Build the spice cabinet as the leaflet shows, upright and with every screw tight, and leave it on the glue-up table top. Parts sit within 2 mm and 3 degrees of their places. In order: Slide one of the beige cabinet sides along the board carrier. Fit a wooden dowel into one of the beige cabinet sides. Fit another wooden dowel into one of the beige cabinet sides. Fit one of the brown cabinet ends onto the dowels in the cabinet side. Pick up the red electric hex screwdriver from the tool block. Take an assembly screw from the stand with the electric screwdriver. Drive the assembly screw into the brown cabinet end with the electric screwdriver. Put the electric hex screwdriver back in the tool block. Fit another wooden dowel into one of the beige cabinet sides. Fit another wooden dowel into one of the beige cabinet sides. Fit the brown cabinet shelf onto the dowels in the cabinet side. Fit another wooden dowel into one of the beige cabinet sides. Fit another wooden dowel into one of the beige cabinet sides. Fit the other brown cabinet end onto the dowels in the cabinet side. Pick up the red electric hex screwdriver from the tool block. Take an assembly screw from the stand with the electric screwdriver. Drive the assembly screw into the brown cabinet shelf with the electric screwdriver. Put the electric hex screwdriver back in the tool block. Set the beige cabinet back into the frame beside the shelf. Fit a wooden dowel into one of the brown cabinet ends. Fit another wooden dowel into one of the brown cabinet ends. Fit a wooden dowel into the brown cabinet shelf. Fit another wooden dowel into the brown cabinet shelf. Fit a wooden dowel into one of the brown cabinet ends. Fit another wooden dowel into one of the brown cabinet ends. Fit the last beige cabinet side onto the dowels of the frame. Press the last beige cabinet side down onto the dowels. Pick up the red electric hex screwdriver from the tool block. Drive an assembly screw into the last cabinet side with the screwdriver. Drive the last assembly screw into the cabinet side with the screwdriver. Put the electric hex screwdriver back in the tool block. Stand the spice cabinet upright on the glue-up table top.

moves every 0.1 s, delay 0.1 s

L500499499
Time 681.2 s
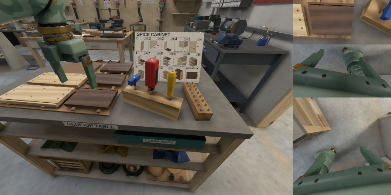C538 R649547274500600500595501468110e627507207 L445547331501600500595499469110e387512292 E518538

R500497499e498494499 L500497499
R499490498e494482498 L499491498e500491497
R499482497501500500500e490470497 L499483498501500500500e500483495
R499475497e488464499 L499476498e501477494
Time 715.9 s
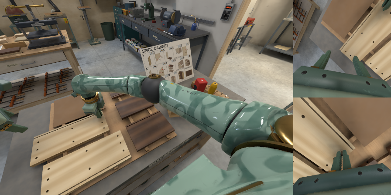C545 R438623339500600500502500600006e508559321 L383588307481593532578534447070e372544221 E470545

hold
hold
hold
R501500500500500500512
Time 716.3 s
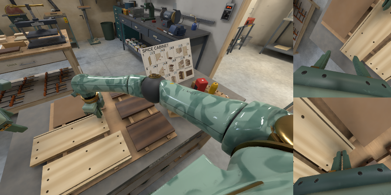C545 R438623339500600500502500600006e508559321 L383587307481593532578534447070e372544221 E470545

hold
hold
hold
R500499499
R500493499
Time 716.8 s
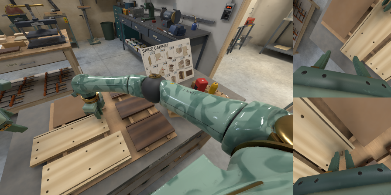C545 R438624339500600500502500600018e508560321 L383587307481593532578534447070e373544221 E470545

R502486501
R515482508
R531484515500499500500
R543489522500498500500
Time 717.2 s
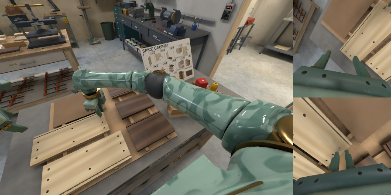C545 R444617342499600501502499600018e516557327 L383587307481593532578534447070e373544221 E470545

R548494525499497500500
R549497525499497499500
R550497525500498499500
R549497524500498500500
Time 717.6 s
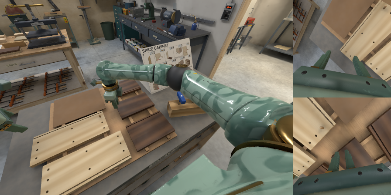C545 R461616352500600500498500600018e530557333 L383587307481593532578534447070e372544221 E470545

R550497525500497500500
R549497525
R548497525500498499500
R549497525499497499500
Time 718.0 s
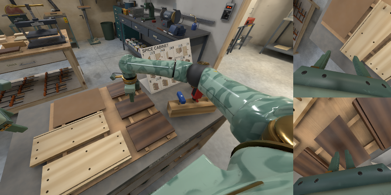C545 R485614364499600501494499600018e553556337 L383587307481593532578534447070e372544221 E470545

R549497525499497500500
R549497525500498500500
R549497525501498499500
R549496525500498499500
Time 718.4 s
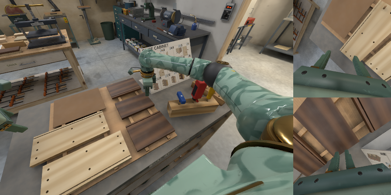C545 R506613375500600500490500600018e568555335 L383587307481593532578534447070e372544221 E470545

R549496525500498500500
R548496525500498500500
R548497525500497500500
R549497525
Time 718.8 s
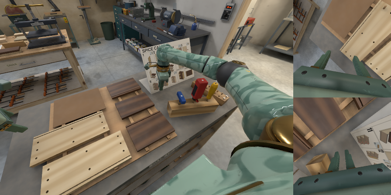C545 R527612386500600499487500599018e577554333 L383587307481593532578534447070e372544221 E470545

R549497525501498500500
R549496524501498499500
R550497522501497499500
R552498518
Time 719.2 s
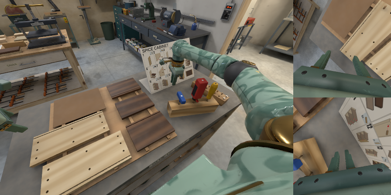C545 R548611396500600500483500599018e582553332 L383587307481593532578534447070e372544221 E470545

R554500513500498500500e512494496
R554501507500498500500
R554501501501498500500
R555503495501498499500
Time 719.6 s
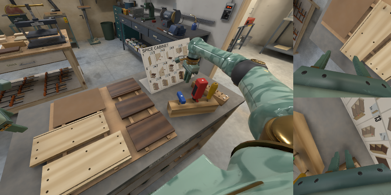C545 R571611400500600500480500598018e588551329 L383587307481593532578534447070e372544221 E470545

R554504489501498499500
R551505483500498500500
R549506479
R549507476500499500500
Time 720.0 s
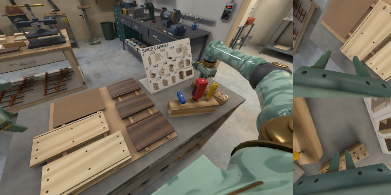C545 R593614393500600500478500598018e601551321 L383587307481593532578534447070e372544221 E470545

R548507474
R538506478500499499500
R528504484
R514502491500499500500
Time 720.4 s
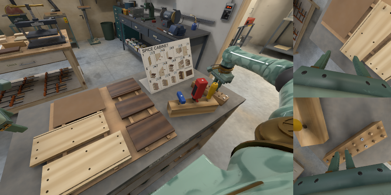C545 R609617384500600500476500597018e610547313 L383587307481593532578534447070e372544221 E470545

R506500496
hold
hold
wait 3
R499506501
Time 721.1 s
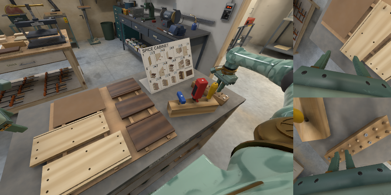C545 R611617383500600500476500597018e611547312 L383587307481593532578534447070e372544221 E470545

R499513501
R499515500
R500512500
R501507500
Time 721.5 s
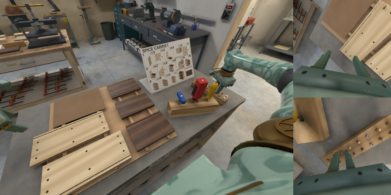C545 R610622384500600500476500597018e610549313 L383587307481593532578534447070e372544221 E470545

hold
hold
R499499499500500500482
hold
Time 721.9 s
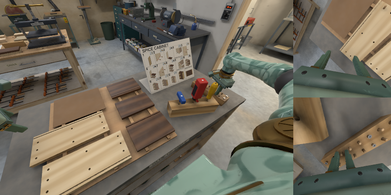C545 R610623384500600500476500597017e610549313 L383587307481593532578534447070e372544221 E470545

hold
hold
hold
hold
R500492500
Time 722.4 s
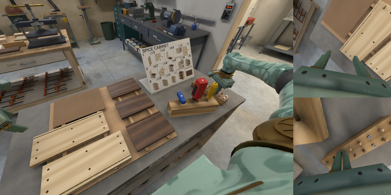C545 R610623384500600500476500597006e610549313 L383587307481593532578534447070e372544221 E470545

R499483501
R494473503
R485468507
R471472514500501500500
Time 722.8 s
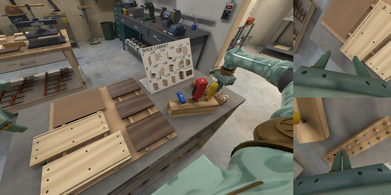C545 R608615385500600500476500597006e610547313 L383587307481593532578534447070e372544221 E470545

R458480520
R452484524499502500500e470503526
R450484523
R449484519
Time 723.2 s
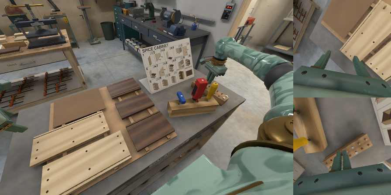C545 R591606394500600499478501598002e599548323 L383587307481593532578534447070e372544221 E470545

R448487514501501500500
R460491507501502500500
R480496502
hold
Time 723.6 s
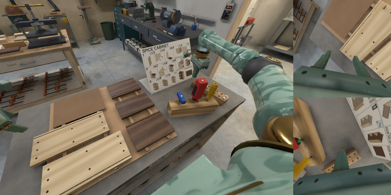C545 R572601399501600500480500598000e591548328 L383588307481593532578534447070e373544221 E470545

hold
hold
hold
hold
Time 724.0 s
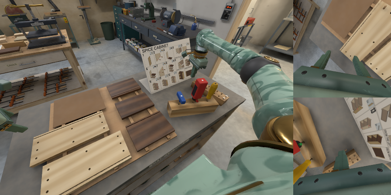C545 R572601399500600500480500598000e591548328 L383587307481593532578534447070e372544221 E470545

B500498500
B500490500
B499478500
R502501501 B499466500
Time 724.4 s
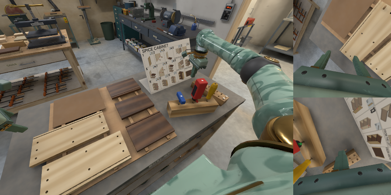C545 R572601399501600500480500598000e593548329 L383588307481593532578534447070e375544222 E470545

B499459500
B499459500
B499465500
B499474500
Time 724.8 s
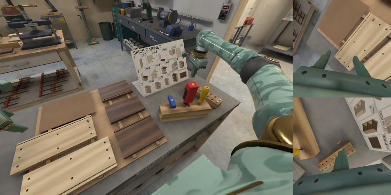C545 R572602399500600500480500598000e592548329 L383587307481593532578534447070e373544221 E470545

B500488501
hold
hold
hold
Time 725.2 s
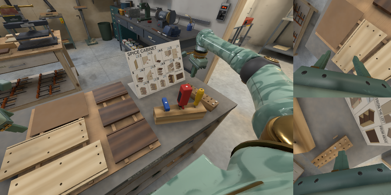C545 R572601399500600500480500598000e590548328 L383587307481593532578535447070e372544221 E470545

hold
hold
hold
hold
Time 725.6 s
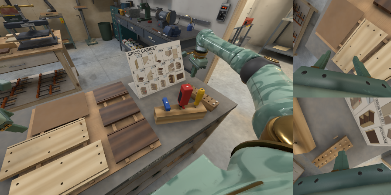C545 R572601399500600500480500598000e591548328 L383587307481593532578534447070e372544221 E470545

R497510496500495500500
R494523492500489500500
R490536488500482500500
R487544486500478500540
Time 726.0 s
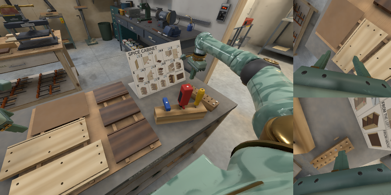C545 R570608397500600500469500595000e592552327 L383587307481593532578534447070e372544221 E470545

R489543487500481500540
R492536491500487500540
R496527495500493500510
R499520498
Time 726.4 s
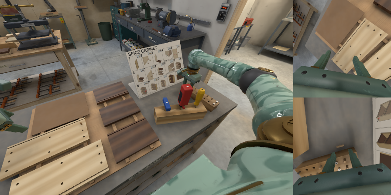C545 R566625392500600500447500585041e592558325 L383587307481593532578534447070e372544221 E470545

R500514500
R500510500
hold
R500501500
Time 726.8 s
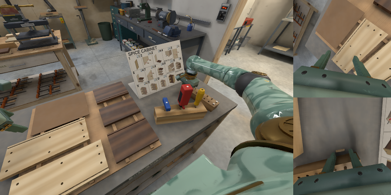C545 R566631392500600500446500584041e591560325 L383587307481593532578534447070e372544221 E470545

hold
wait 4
R501500499
R501503499501500501500
R501505499
